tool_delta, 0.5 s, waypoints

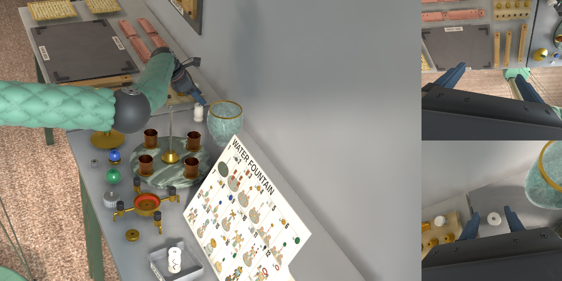R 19 1091 1776, 62 77 17, 27 0 -96, 54. L -346 708 2036, 0 100 0, 11 0 -99, 110. Base. Camera 1185, 3 58 81, 100 -5 0

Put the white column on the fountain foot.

R458500549500501500500 L500501500 B500500500
